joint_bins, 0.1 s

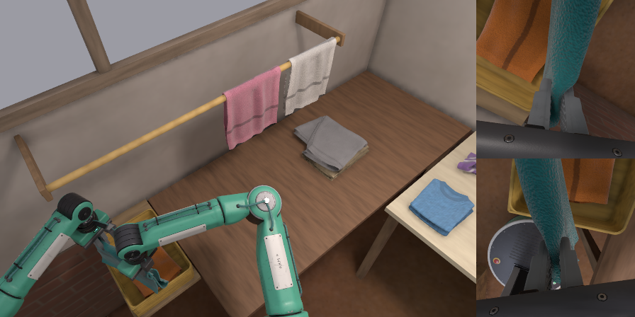R joints 113 17 -87 103 110 -91 52, 483 29 250, 6 5 -100, 57 -82 0, 9. L joints 106 28 -86 83 106 -103 -88, 628 127 249, -6 -3 -100, -57 82 0, 10. Torso joints 464. Base. Camera -36 -91 1258, 60 -25 -76, -42 -90 -4

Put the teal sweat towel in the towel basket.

128 126 127 124 128 128 130 14 127 125 128 123 127 127 121 13 128 128 128 128
